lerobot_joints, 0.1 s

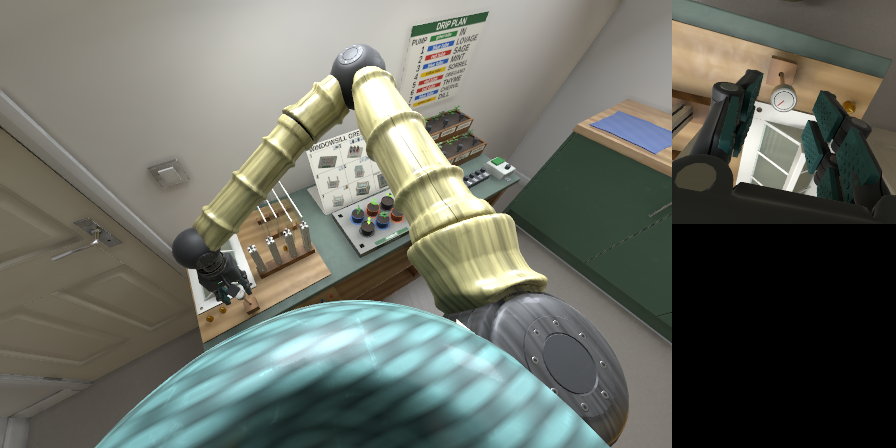R joints 101 12 64 123 -94 -64 106, 468 121 1017, 0 0 -100, -6 100 0, 48. Torso joints 826. Base. Head -25 53. Camera 117 -31 1666, 54 -25 -80, -42 -91 0
{"j1.pos": 101.2, "j2.pos": 11.9, "j3.pos": 64.0, "j4.pos": 123.3, "j5.pos": -93.6, "j6.pos": -64.4, "j7.pos": 106.2, "grip.pos": 43, "t1.pos": 826.2, "forward.pos": 0.0, "left.pos": 0.0, "turn_left.pos": 0.0, "pan.pos": -25.0, "tilt.pos": 53.1}

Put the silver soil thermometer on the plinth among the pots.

{"j1.pos": 101.1, "j2.pos": 12.0, "j3.pos": 63.8, "j4.pos": 123.3, "j5.pos": -94.0, "j6.pos": -64.1, "j7.pos": 106.3, "grip.pos": 43, "t1.pos": 826.3, "forward.pos": 0.0, "left.pos": 0.0, "turn_left.pos": 0.0, "pan.pos": -24.8, "tilt.pos": 53.0}
